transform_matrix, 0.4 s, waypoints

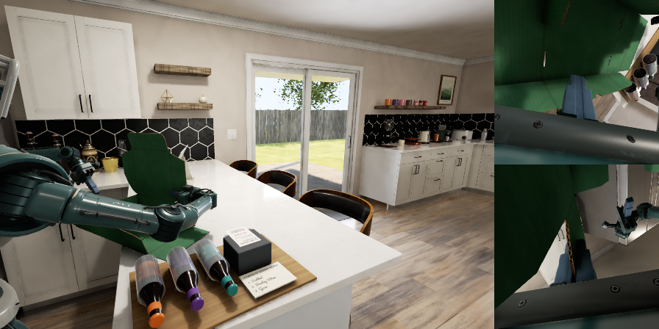R 569 -109 140, 0 100 0, -100 0 -2, 3. L 393 174 156, 10 -61 -78, -3 -79 61, 0. Base. Camera -129 -878 466, 86 47 -20, 48 -88 -1
right matrix: 0.024 -1.000 0.004 0.569 -0.002 0.004 1.000 -0.109 -1.000 -0.024 -0.002 0.140; gripper: 0.003
left matrix: 0.994 -0.035 0.104 0.393 0.036 -0.791 -0.611 0.174 0.103 0.611 -0.785 0.156; gripper: 0.000
base: 0.000 0.000 0.000

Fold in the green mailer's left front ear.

right matrix: 0.019 -1.000 0.010 0.570 -0.008 0.010 1.000 -0.109 -1.000 -0.019 -0.008 0.138; gripper: 0.000
left matrix: 0.985 0.130 -0.116 0.293 0.014 -0.726 -0.688 0.220 -0.174 0.676 -0.717 0.117
